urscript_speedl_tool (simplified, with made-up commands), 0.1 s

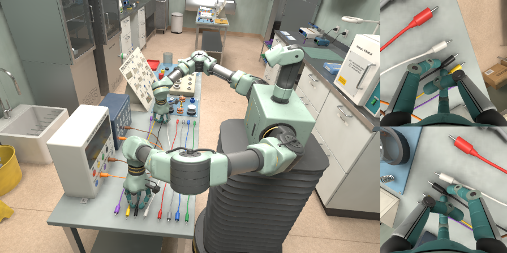R -106 746 1095, 2 97 26, -6 26 -96, 24, tips 0 28 103, 14 8 146, -14 8 147. L -144 747 519, -1 96 -27, -5 -27 -96, 24, tips 0 -29 103, 13 -8 147, -14 -8 146. Base. Camera 1614, 4 58 81, 100 -7 0

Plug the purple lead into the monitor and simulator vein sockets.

right: speedl(in_tool([-0.077, 0.017, -0.061, 0.59, 0.12, 0.16]), a=5)
right: rq_move(212)
right: set_thumb([0.000, 0.000, 0.000])
right: set_index([0.000, 0.000, 0.000])
right: set_middle([0.000, 0.000, 0.000])
left: speedl(in_tool([-0.082, -0.019, -0.063, -0.57, 0.01, -0.05]), a=5)
left: rq_move(213)
left: set_thumb([0.000, 0.000, 0.000])
left: set_index([0.000, 0.000, 0.000])
left: set_middle([0.000, 0.000, 0.000])
set_base([0.000, 0.000, 0.00])
